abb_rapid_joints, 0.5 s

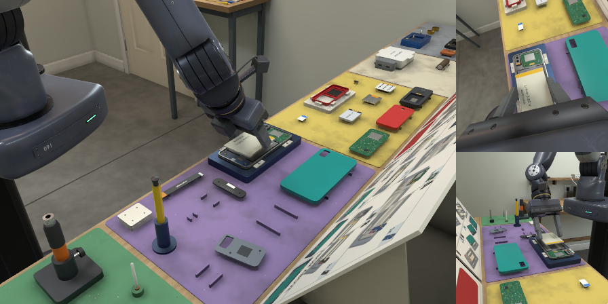R joints -7 49 100 66 35 56, 497 169 51, 16 55 -82, 96 -29 -1, 62. Torso joints 545. Base. Camera 713 -456 449, -33 77 -55, 92 38 -1
MoveAbsJ [-6.5,49.2,99.8,65.9,35.1,56.2], vmax, fine, tool0;
g_MoveTo 62.4;
Set_torso [545.2];
Set_base [0.0,0.0,0.0];

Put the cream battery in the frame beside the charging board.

MoveAbsJ [-7.4,49.4,100.0,68.2,33.6,56.5], vmax, fine, tool0;
g_MoveTo 56.5;
Set_base [-0.1,-0.2,0.0];
